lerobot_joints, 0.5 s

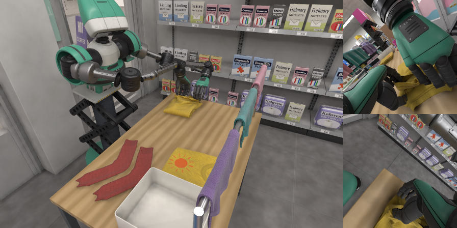R joints 91 -13 -86 63 80 -74 -13, 442 219 49, -1 -33 -94, 4 94 -33, 35, tips 15 22 124, 21 72 125, 4 72 125, -13 73 122, -28 74 109. L joints 59 45 -39 69 112 -83 -79, 565 220 50, 0 -33 -94, -3 94 -33, 35, tips 14 -22 124, 21 -72 125, 4 -72 125, -13 -72 121, -28 -74 109. Torso joints 172. Base. Camera 951 -848 666, -39 74 -55, 89 46 -2
{"right_j1.pos": 91.0, "right_j2.pos": -13.2, "right_j3.pos": -85.6, "right_j4.pos": 62.8, "right_j5.pos": 80.3, "right_j6.pos": -73.8, "right_j7.pos": -12.6, "right_grip.pos": 37, "right_thumb_x.pos": 15.1, "right_thumb_y.pos": 22.0, "right_thumb_z.pos": 124.2, "right_index_x.pos": 21.0, "right_index_y.pos": 72.1, "right_index_z.pos": 125.2, "right_middle_x.pos": 3.8, "right_middle_y.pos": 72.2, "right_middle_z.pos": 125.2, "right_ring_x.pos": -12.5, "right_ring_y.pos": 72.6, "right_ring_z.pos": 121.8, "right_little_x.pos": -27.7, "right_little_y.pos": 74.3, "right_little_z.pos": 109.3, "left_j1.pos": 59.4, "left_j2.pos": 44.9, "left_j3.pos": -38.6, "left_j4.pos": 69.4, "left_j5.pos": 112.1, "left_j6.pos": -83.5, "left_j7.pos": -79.3, "left_grip.pos": 37, "left_thumb_x.pos": 14.5, "left_thumb_y.pos": -21.6, "left_thumb_z.pos": 124.0, "left_index_x.pos": 21.0, "left_index_y.pos": -72.0, "left_index_z.pos": 125.2, "left_middle_x.pos": 4.1, "left_middle_y.pos": -71.7, "left_middle_z.pos": 124.9, "left_ring_x.pos": -12.8, "left_ring_y.pos": -72.3, "left_ring_z.pos": 121.4, "left_little_x.pos": -27.6, "left_little_y.pos": -74.4, "left_little_z.pos": 109.1, "t1.pos": 171.9, "forward.pos": 0.0, "left.pos": 0.0, "turn_left.pos": 0.0}

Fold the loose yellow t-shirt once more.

{"right_j1.pos": 95.8, "right_j2.pos": -9.4, "right_j3.pos": -86.0, "right_j4.pos": 69.2, "right_j5.pos": 84.3, "right_j6.pos": -70.5, "right_j7.pos": -6.9, "right_grip.pos": 46, "right_thumb_x.pos": 14.8, "right_thumb_y.pos": 17.3, "right_thumb_z.pos": 124.2, "right_index_x.pos": 21.1, "right_index_y.pos": 76.7, "right_index_z.pos": 125.2, "right_middle_x.pos": 3.8, "right_middle_y.pos": 76.6, "right_middle_z.pos": 125.2, "right_ring_x.pos": -12.6, "right_ring_y.pos": 77.1, "right_ring_z.pos": 121.8, "right_little_x.pos": -27.8, "right_little_y.pos": 78.9, "right_little_z.pos": 109.4, "left_j1.pos": 66.0, "left_j2.pos": 44.6, "left_j3.pos": -40.2, "left_j4.pos": 69.0, "left_j5.pos": 109.4, "left_j6.pos": -89.3, "left_j7.pos": -76.5, "left_grip.pos": 47, "left_thumb_x.pos": 15.1, "left_thumb_y.pos": -16.5, "left_thumb_z.pos": 123.9, "left_index_x.pos": 21.0, "left_index_y.pos": -76.6, "left_index_z.pos": 125.2, "left_middle_x.pos": 4.0, "left_middle_y.pos": -77.3, "left_middle_z.pos": 124.9, "left_ring_x.pos": -12.2, "left_ring_y.pos": -76.9, "left_ring_z.pos": 121.4, "left_little_x.pos": -27.6, "left_little_y.pos": -79.1, "left_little_z.pos": 109.1, "t1.pos": 171.6, "forward.pos": -0.2, "left.pos": 0.0, "turn_left.pos": 0.0}
